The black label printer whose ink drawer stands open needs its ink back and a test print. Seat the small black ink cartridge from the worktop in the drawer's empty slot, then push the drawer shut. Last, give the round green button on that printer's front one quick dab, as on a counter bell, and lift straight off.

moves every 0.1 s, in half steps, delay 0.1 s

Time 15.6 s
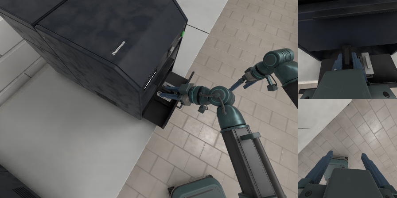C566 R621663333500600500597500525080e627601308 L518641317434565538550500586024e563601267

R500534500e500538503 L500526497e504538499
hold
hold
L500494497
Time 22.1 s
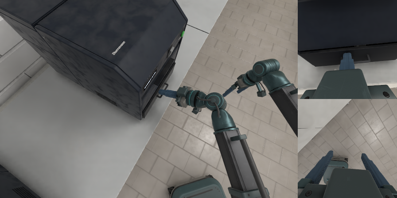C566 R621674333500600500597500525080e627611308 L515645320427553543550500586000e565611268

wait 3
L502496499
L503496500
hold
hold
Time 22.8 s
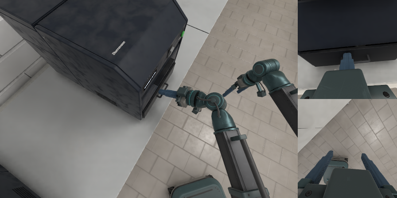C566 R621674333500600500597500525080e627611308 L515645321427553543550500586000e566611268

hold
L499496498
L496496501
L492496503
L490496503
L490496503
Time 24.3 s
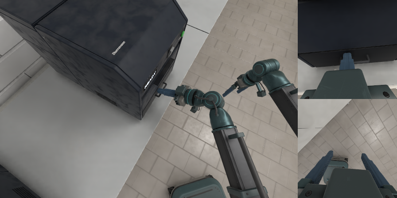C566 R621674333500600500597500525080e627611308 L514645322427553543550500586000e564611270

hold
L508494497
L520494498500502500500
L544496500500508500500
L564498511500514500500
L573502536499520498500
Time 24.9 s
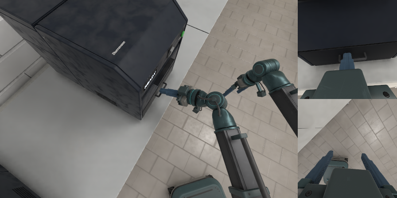C566 R621674333500600500597500525080e627611308 L518645322428553544552500585000e567611269

L571504565498526497500
L566508586497530495500
L558508589497530495500
L550506580497526495500
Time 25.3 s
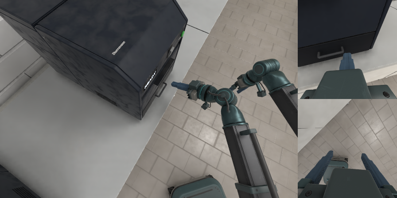C566 R621674333500600500597500525080e627611308 L534647337439556557568500573000e575611277

L541504564498522497500
L529502543498516497500
L516500526499510498500
L508498511
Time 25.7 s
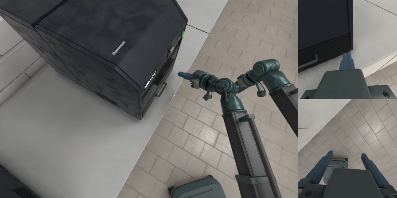C566 R621674333500600500597500525080e627611308 L542648350449558563578500563000e576611284

hold
hold
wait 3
L498496497
hold
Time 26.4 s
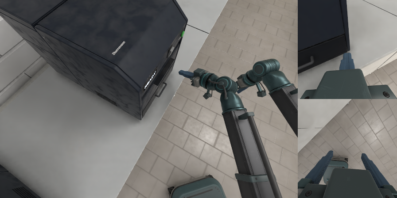C566 R621674333500600500597500525080e627611308 L543648351450559564579500562000e576611285

hold
hold
R500494497 L499494498
R500486497e500490503 L499486498e498490501
R500474497e500480503 L500476497e498480501
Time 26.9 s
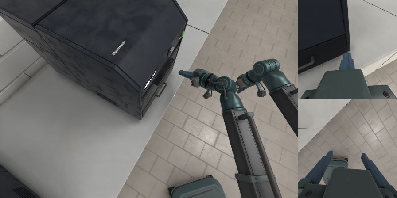C566 R621674333500600500597500525080e627611308 L542648351450559564579500562000e576611285

R499464498e500468503 L500464497e498468501
R499454498e500462503 L500454497e500462500
R500446500e500456503 L500446497e500456500
R502436499e500454503 L500438497e503454498
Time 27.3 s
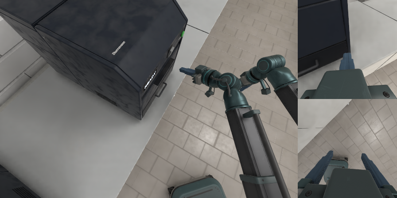C566 R621666333500600500597500525080e627603308 L542640350450558564579500562000e576603285

R500438497e501454502 L500440497e502454499
R500436497e500456500 L502442499e500456500
R500438497e498456501 L500446500e500456503
R500436497e500456503 L499444498e500456500
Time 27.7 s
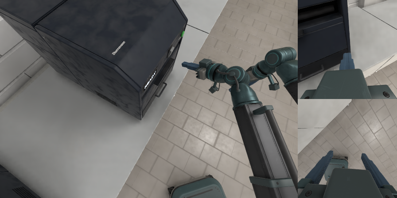C566 R621656333500600500597500525080e627593308 L542629351449557565579500562000e576593284

R499436498e500454503 L500444497e500454500
R499436498e500454503 L500444497e500454500
R500438497e500456503 L500446497e498456501
R500436497e500454503 L499444498e498454501
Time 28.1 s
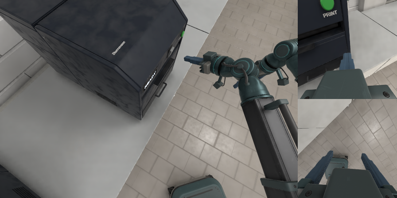C566 R621646333500600500597500525080e627583308 L542619351449557565579500562000e576583284

R502438499e500456503 L500446497e498456501
R500438500e500456503 L500444497e500456500
R500438497e500456503 L500444497e500456500
R500438497e498454501 L500446497e498454501
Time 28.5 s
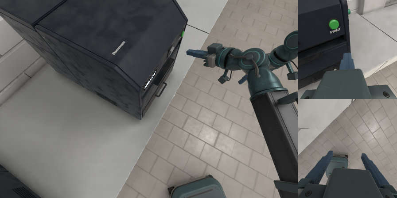C566 R621636333500600500597500525080e627573308 L542609351449557565579500562000e576573284

R500436497e498454501 L500444497e498454501
R499438498e500454503 L499446498e498454501
R499440498e500456503 L499448498e500456503
R500448497e500454503 L500454497e496454505
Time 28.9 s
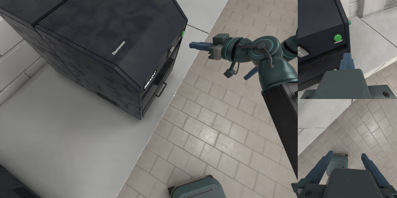C566 R621626333500600500597500525080e627563308 L542599351449557564579500562000e576563284

R500458497e500462503 L500464497e496462505
R500476497e500480503 L500478497e498480504
hold
hold
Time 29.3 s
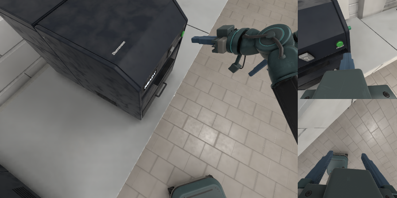C566 R621621333500600500597500525080e627558308 L542595351450558564579500562000e576558285

hold
R500494497
hold
L496496501
L486496508
L473496514
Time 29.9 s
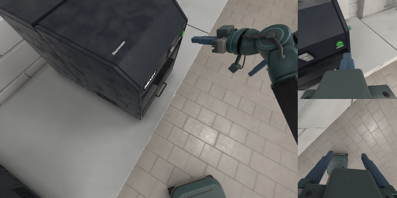C566 R621621333500600500597500525080e627557308 L542595351450559564579500562000e575557286

L467496519
L467496519
L475496513
L486496505
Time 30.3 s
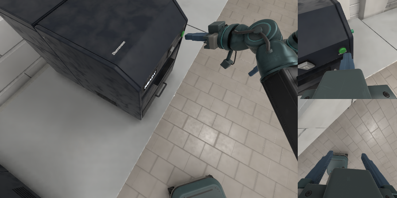C566 R621621333500600500597500525080e627557308 L535595355450559564579500562000e569557290

L504496495
L521496485
L545496473
L559494463500500500540
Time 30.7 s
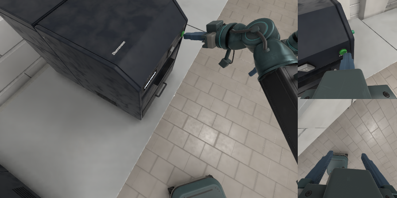C566 R621621333500600500597500525080e627557308 L537595354450559564579500562000e573557287

L567494460500500500540
L563496460500500500540
L557496466500500500540
L545496470500500500540
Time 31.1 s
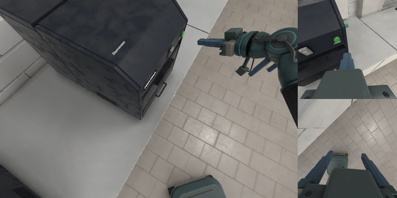C566 R621621333500600500597500525080e627557308 L551595346450559564579500562000e584557279

L532496480500500500540
L518496487500500500540
L508496494500500500540
L502496496500500500530
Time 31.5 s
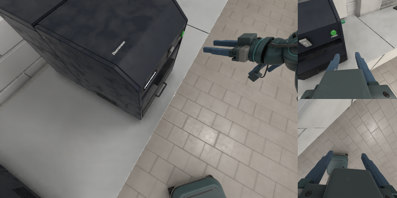C566 R621621333500600500597500525080e627557308 L557594343450558564579500562058e588557277

hold
L500496497
hold
hold
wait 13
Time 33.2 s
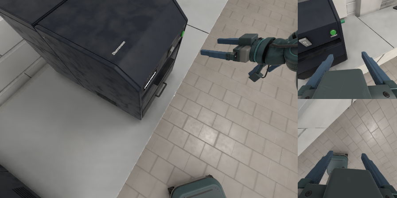C566 R621621333500600500597500525080e627557308 L557595343450558564579500562080e589557277

hold
hold
hold
hold
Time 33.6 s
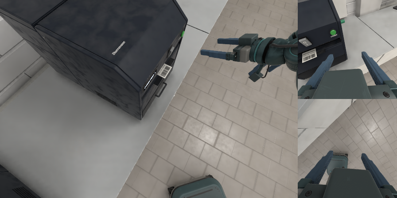C566 R621621333500600500597500525080e627557308 L557595343450558564579500562080e589557277

hold
hold
hold
hold
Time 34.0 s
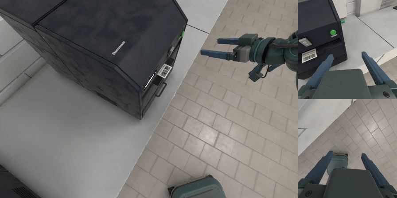C566 R621621333500600500597500525080e627557308 L557595343450558564579500562080e589557277

hold
